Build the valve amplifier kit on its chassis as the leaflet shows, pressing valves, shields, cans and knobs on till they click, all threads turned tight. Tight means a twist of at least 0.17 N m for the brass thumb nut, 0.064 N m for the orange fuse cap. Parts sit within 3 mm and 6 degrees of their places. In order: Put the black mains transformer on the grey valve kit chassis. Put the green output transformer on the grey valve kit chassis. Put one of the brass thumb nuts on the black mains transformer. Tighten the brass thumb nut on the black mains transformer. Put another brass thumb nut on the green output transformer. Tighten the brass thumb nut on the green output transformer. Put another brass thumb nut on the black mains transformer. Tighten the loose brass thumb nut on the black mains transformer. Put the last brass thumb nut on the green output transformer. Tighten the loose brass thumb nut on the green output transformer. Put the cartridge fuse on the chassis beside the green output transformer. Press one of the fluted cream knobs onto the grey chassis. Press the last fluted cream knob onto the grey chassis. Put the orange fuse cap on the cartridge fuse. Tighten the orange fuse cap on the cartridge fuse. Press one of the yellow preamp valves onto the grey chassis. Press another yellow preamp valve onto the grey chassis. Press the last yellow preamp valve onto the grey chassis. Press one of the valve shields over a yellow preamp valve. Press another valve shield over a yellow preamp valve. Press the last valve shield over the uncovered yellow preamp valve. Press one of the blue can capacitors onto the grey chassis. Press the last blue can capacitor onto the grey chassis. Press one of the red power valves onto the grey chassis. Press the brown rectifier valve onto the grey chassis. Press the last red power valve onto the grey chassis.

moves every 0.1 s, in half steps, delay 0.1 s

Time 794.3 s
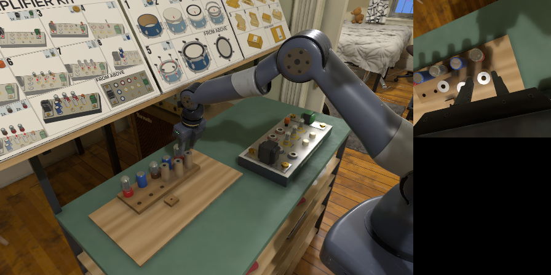C533 R481638446482597518569500572042e554541395

R504534502
R503532500
R502526499
R502514499
hold
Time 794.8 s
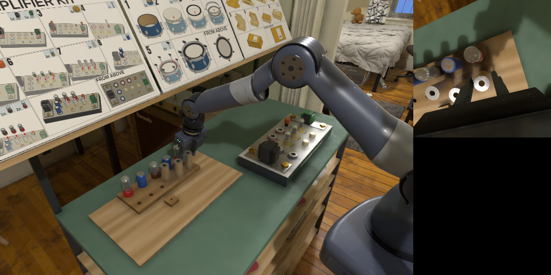C533 R481646446481597517569500572042e552544396

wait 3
R504498499
hold
R504496499
hold
hold
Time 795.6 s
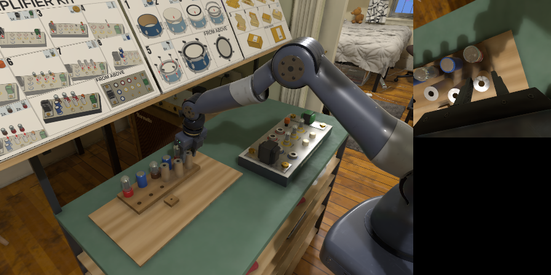C533 R481646446481597517569501572042e552544396

hold
R503498500500500500475
hold
hold
hold
R502494499
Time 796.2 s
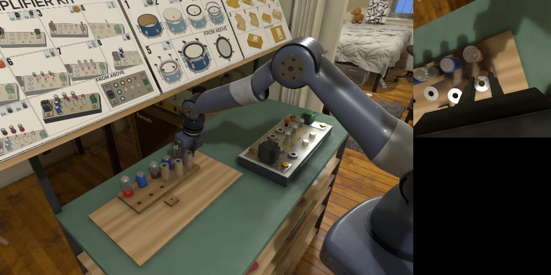C533 R481646446481597517569500572030e552544396

R502484499
R503476500
R503472500
R504476499
R502484499
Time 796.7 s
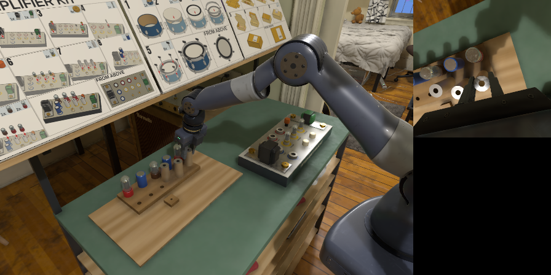C533 R481641446481597517569500572029e554542395

hold
R503498500
hold
R511496501501502502500
R530488508503506500500
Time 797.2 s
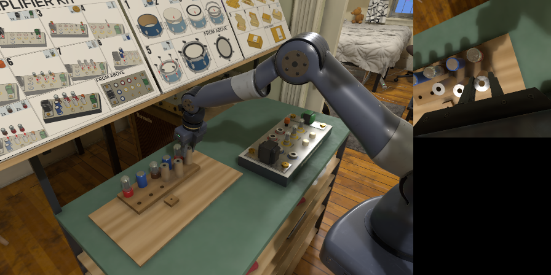C533 R481640446481597517569500572029e554541395

R559482518503510500500
R590476527501516502500
R609472534501522502500
R621468539501526502500
R621470539502526499500
